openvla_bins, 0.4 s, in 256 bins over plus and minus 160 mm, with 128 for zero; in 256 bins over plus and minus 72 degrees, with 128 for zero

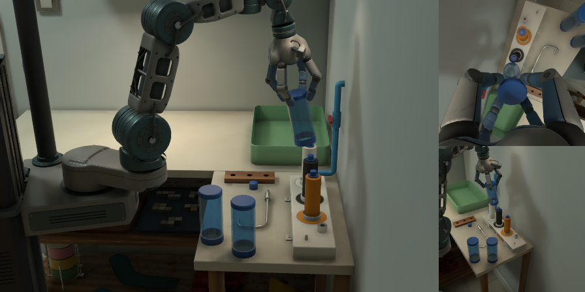R 198 -132 1527, 22 89 39, -84 -3 55, 52, tips 0 -35 157, 36 0 157, 0 36 157, -35 0 157. Base. Camera 812, -3 -92 -40

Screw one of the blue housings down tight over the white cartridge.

138 119 161 123 111 118 59 128 128 128 128 128 128 128 128 128 128 128 128 128 128 128
